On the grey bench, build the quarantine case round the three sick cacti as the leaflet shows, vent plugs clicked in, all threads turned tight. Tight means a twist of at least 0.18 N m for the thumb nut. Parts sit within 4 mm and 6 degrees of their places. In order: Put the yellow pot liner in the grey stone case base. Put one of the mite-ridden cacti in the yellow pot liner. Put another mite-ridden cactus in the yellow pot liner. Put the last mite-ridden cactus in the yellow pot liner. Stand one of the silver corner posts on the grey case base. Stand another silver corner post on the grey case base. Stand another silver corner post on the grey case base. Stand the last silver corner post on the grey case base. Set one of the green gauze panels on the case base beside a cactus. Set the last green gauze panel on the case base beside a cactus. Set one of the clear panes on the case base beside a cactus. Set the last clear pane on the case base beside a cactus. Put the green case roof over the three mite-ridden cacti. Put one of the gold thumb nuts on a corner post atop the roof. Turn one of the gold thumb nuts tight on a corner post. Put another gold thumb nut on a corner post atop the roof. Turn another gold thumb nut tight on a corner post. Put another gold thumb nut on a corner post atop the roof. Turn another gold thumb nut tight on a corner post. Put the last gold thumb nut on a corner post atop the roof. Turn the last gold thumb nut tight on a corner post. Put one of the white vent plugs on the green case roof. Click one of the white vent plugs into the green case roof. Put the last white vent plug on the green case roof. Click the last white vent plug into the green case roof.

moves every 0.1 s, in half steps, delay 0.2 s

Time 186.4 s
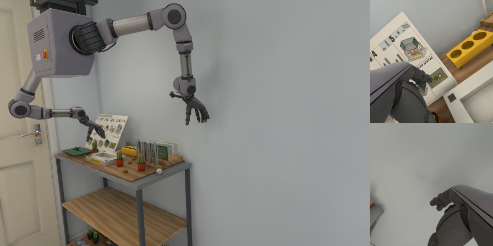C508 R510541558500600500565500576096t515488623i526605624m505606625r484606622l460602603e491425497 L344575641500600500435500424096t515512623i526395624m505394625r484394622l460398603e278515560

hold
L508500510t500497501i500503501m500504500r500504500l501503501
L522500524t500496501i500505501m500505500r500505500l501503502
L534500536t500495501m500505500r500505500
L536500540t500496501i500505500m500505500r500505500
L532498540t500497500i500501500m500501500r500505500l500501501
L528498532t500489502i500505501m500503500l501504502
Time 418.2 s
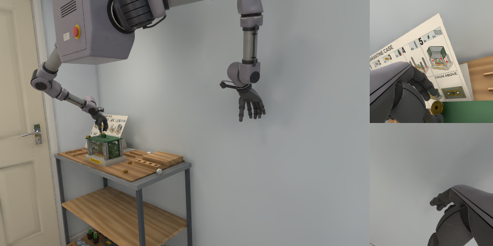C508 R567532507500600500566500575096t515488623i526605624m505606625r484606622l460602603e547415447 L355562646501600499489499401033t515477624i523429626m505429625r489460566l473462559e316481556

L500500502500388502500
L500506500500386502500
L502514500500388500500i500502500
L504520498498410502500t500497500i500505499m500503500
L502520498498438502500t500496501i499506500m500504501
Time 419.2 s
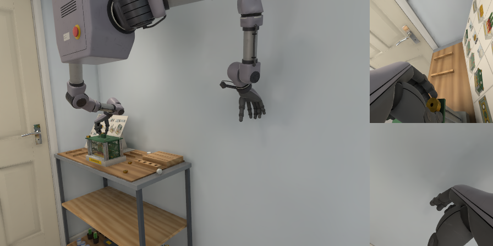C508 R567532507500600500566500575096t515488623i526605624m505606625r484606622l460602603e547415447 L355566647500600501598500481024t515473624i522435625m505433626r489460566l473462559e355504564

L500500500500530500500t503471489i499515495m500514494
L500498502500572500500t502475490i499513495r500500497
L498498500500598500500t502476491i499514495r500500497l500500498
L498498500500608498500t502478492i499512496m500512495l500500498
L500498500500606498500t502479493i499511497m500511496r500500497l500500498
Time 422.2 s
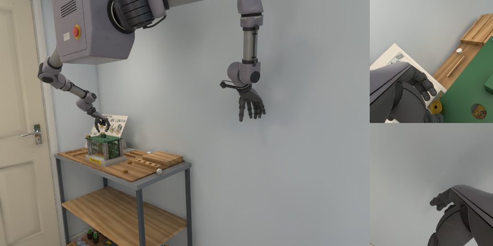C508 R567532507500600500566500575096t515488623i526605624m505606625r484606622l460602603e547415447 L355563646499600499417499444032t515477624i523429625m505429625r488458561l473462555e316469570

L504500500502446500500
L504500500502446500500
L502502500502442500500
L500502502502432500500
L500500504502420500500
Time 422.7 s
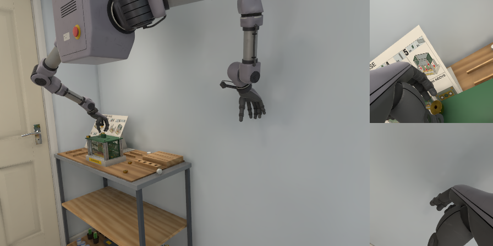C508 R567532507500600500566500575096t515488623i526605624m505606625r484606622l460602603e547415447 L355562646500600499454499411033t515477624i523429625m505429625r489460566l473462559e313473562

L500500504502408500500
L500500504502398500500
L502500502502390500500
L500500502500388500500
L500504500500386502500
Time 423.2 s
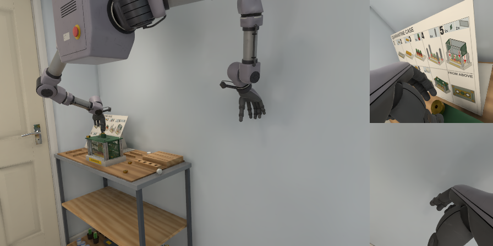C508 R567532507500600500566500575096t515488623i526605624m505606625r484606622l460602603e547415447 L355563646501600500531500405033t515477624i523429625m505429625r489460566l473462559e321488554

L500512500498388502500
L504518498498404502500t500497500i500502500m500503500
L504520500498432502500t500495500i500504500m500505500
L500516498498464502500
L498508498498484500500t500496500i500504500m500505500
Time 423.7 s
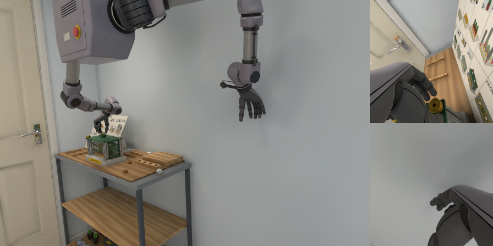C508 R568532508500600500566500575096t515488623i526605624m505606625r484606622l460602603e547415447 L355565647501600501595500470031t515476624i523430625m505430625r489460566l473462559e349504561

L500502500t500496500i500498500m500505500
Lt500499500i500499500m500501500
Lt501489497i500505499m500505498r500500499l500500499
L500500500500514500500t502477492i499512497m500510495r500500497l500500497
L500498502500552500500t503469487i499516495m500515493
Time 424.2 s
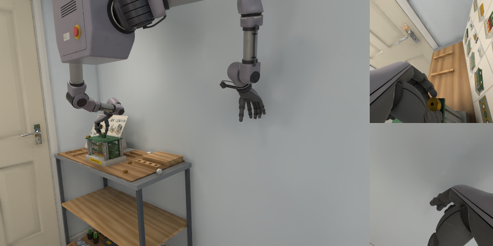C508 R567532507500600500566500575096t515488623i526605624m505606625r484606622l460602603e547415447 L355567647500600500598500481024t515472624i522432625m505435626r489460566l473462559e355504564

L498498502500588500500t503472488r500500497
L498498500502602500500t503474490i499514496r500500497l500500498
L500498500502606498500t503473490m500515494l500500498
L500498500500606498500t503475490r500500497l500500498
L500498500500606498500t502476491i499512496m500513495r500499497l500499498
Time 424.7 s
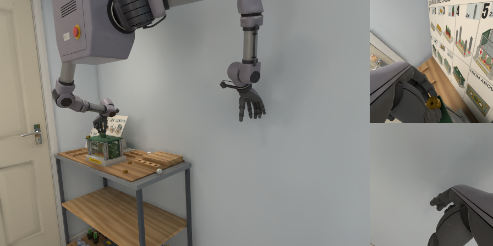C508 R567532507500600500566500575096t515488623i526605624m505606625r484606622l460602603e547415447 L355567646500600500568500427018t515468623i522435625m505436625r489460562l473462556e341502556

L502498500500606498500t502478492i499511497m500512495l500499498
L502498500500602498500t501481493i499509497m500510496r500499497l500499498
L500498500500586498500t501482494l500499498
L500498500500572498500t501483495i499508498m500509497r500499498
L500498500500566498500l500499499
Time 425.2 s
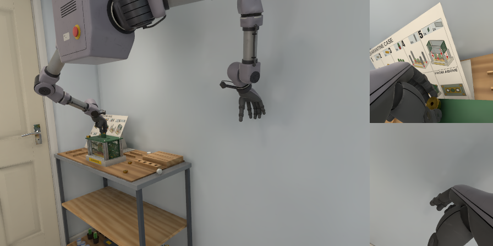C508 R567532507500600500566500575096t515488623i526605624m505606625r484606622l460602603e547415447 L355567646500600499481499402019t515469624i522435625m505436625r488458557l473461552e319486554

L500498500500560500500r500499499
L498500500500556500500t501485495i500507498m500508497
L500500500500556500500t501484495
L500500500498558500500t501485495
L500500500498568500500t500485495
